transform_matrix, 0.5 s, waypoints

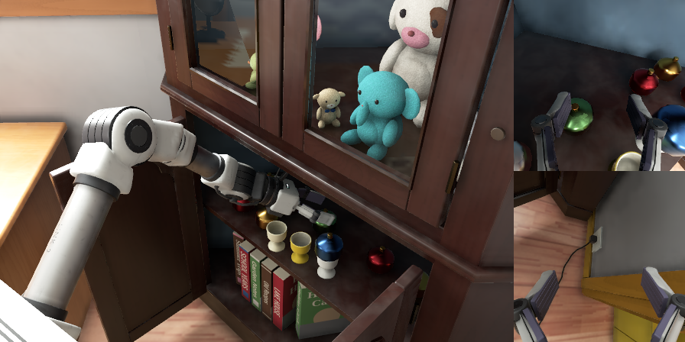R 489 -297 17, 58 39 -71, 80 -42 43, 96. L 730 383 100, 79 -41 -46, -41 -91 10, 69. Camera 154 -244 867, 42 67 -62, 84 -55 -2
right matrix: 0.135 0.802 0.582 0.489 0.821 -0.420 0.387 -0.297 0.555 0.426 -0.715 0.017; gripper: 0.096
left matrix: 0.457 -0.410 0.790 0.730 -0.109 -0.907 -0.408 0.383 0.883 0.101 -0.459 0.100; gripper: 0.069

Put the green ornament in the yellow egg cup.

right matrix: 0.135 0.801 0.583 0.488 0.821 -0.420 0.387 -0.297 0.555 0.426 -0.714 0.017
left matrix: 0.480 -0.547 0.686 0.751 -0.303 -0.837 -0.455 0.408 0.823 0.011 -0.568 0.055
